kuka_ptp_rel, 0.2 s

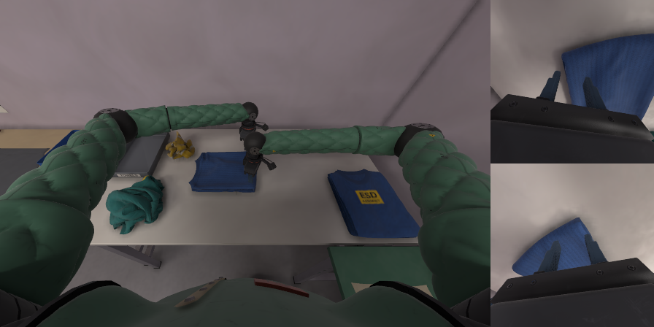R joints 74 35 -96 119 -109 82 17, 603 -36 99, 0 1 -100, -93 38 0, 46. L joints 77 23 -94 88 78 -81 -46, 812 -16 101, 0 0 -100, -93 38 0, 44. Torso joints 767. Base. Head 0 49. Camera 145 -1 723, 65 0 -76, 0 -100 0

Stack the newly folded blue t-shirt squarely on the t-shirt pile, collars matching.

R: PTP_REL {A1 -0.88, A2 -0.05, A3 0.69, A4 -0.21, A5 -0.54, A6 0.91, A7 7.56}
L: PTP_REL {A1 -0.11, A2 -0.73, A3 -0.39, A4 -0.58, A5 -0.03, A6 0.36, A7 -7.59}
